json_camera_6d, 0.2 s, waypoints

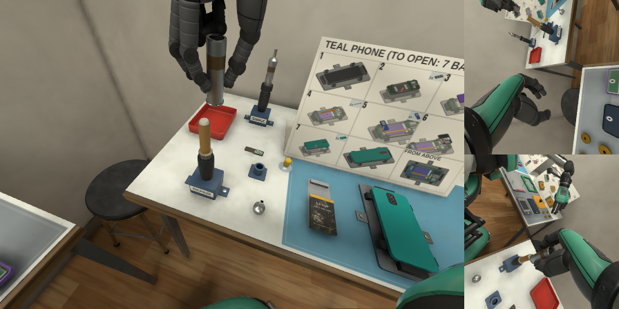R -19 -96 208, -11 63 76, -96 14 -25, 15, tips 15 32 124, 24 62 125, 6 62 125, -11 43 56, -22 42 51. L -401 -6 204, -28 33 90, -87 31 -38, 32, tips 15 -23 124, 24 -70 125, 6 -71 125, -10 -40 66, -21 -39 59. Base. Head -16 30. Camera 1144, 8 -68 -73
{"right": {"position": [-0.019, -0.096, 0.208], "rotation": [0.266, 0.760, -0.593, -0.958, 0.139, -0.251], "gripper": 0.015, "thumb": [0.015, 0.032, 0.124], "index": [0.024, 0.062, 0.125], "middle": [0.006, 0.062, 0.125], "ring": [-0.011, 0.043, 0.056], "little": [-0.022, 0.042, 0.051]}, "left": {"position": [-0.401, -0.006, 0.204], "rotation": [0.406, 0.892, -0.200, -0.871, 0.311, -0.381], "gripper": 0.032, "thumb": [0.015, -0.023, 0.124], "index": [0.024, -0.070, 0.125], "middle": [0.006, -0.071, 0.125], "ring": [-0.010, -0.040, 0.066], "little": [-0.021, -0.039, 0.059]}, "base": [0.000, 0.000, 0.000], "head": [-0.280, 0.525]}

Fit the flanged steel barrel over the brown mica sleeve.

{"right": {"position": [-0.031, -0.091, 0.220], "rotation": [0.187, 0.732, -0.655, -0.979, 0.085, -0.185], "gripper": 0.000, "thumb": [0.016, 0.042, 0.121], "index": [0.022, 0.055, 0.123], "middle": [0.007, 0.060, 0.124], "ring": [-0.011, 0.043, 0.055], "little": [-0.021, 0.041, 0.051]}, "left": {"position": [-0.401, -0.006, 0.204], "rotation": [0.406, 0.892, -0.200, -0.871, 0.311, -0.381], "gripper": 0.033, "thumb": [0.015, -0.023, 0.124], "index": [0.024, -0.071, 0.125], "middle": [0.006, -0.071, 0.125], "ring": [-0.010, -0.041, 0.065], "little": [-0.021, -0.039, 0.059]}, "base": [0.000, 0.000, 0.000], "head": [-0.279, 0.525]}
